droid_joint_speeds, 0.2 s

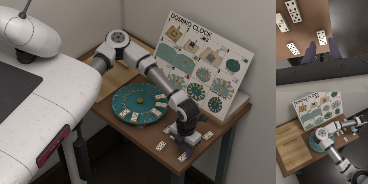R joints -1 99 102 116 87 76 81, 492 -359 40, 1 0 -100, -25 -97 0, 32. Torso joints 628. Base. Camera -527 -735 1422, 62 35 -70, 47 -88 -2

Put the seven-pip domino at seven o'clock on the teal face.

[0.02, -0.07, 0.10, -0.02, 0.10, -0.06, -0.01, 0.71, 0.000, 0.000, 0.000, 0.00]
